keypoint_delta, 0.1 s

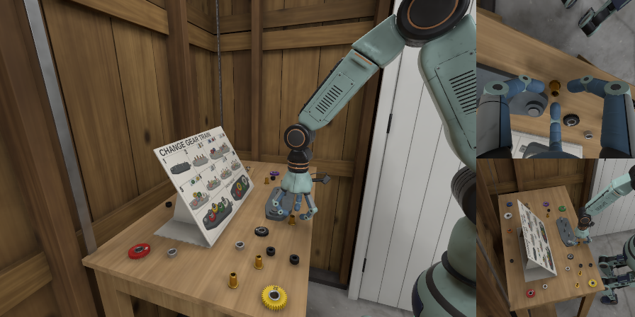R 171 373 615, 0 100 0, -43 0 -90, 39, tips 0 -27 132, 24 14 133, -24 14 132. Base. Camera 404, -1 29 96, 100 2 0

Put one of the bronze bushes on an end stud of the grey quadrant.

R500516501502501504498501496t500500500i500500500m500500500
